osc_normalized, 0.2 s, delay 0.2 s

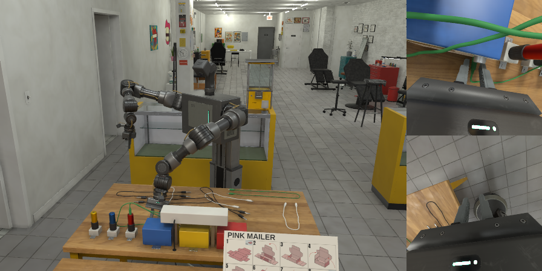R 422 -392 203, 8 -12 -99, -82 -57 0, 23. L 694 261 37, 43 15 -89, 64 -75 18, 23. Base. Camera 1532 1474 943, -66 -69 -30, -72 70 0

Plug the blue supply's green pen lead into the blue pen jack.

[0.000, 0.000, 0.000, 0.000, 0.000, 0.000, 0.58, -0.025, -0.018, 0.043, 0.000, 0.000, 0.000, 0.58, 0.000, 0.000, 0.000]
